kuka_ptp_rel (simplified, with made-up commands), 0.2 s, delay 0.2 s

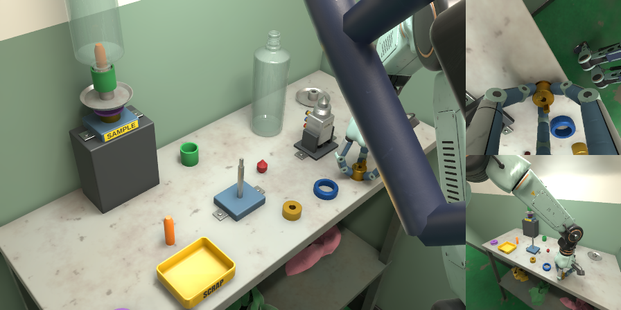R joints 51 23 104 12 46 -166, 289 -373 20, 0 0 -100, -30 95 0, 26, tips 0 -21 146, 18 10 145, -19 11 146. Torso joints 183. Base. Camera 31 428 705, 46 -62 -64, -79 -61 3

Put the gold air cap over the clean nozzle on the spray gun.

PTP_REL {A1 0.11, A2 -1.96, A3 -2.41, A4 -0.69, A5 4.32, A6 -0.27}
GRIP(11.1)
